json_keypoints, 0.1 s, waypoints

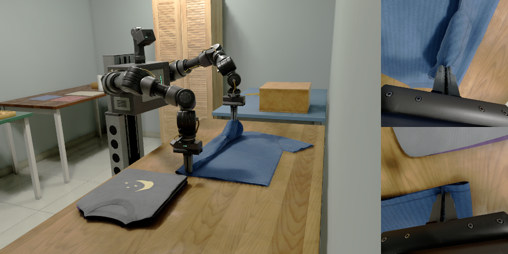R 629 -440 23, 0 0 -100, -99 -14 0, 4. L 608 70 119, -1 0 -100, -99 -14 1, 3. Base. Camera 1278 -1471 527, -50 82 -26, 86 51 -4
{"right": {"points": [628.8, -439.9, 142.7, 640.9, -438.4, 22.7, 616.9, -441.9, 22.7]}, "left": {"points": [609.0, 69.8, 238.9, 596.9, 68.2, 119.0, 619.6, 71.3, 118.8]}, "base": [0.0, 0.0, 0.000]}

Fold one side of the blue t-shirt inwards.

{"right": {"points": [626.8, -439.9, 142.0, 640.4, -438.8, 22.2, 616.6, -442.1, 21.9]}, "left": {"points": [623.9, 71.4, 214.3, 612.9, 69.8, 94.4, 632.7, 72.5, 94.2]}, "base": [0.3, 0.0, 0.000]}
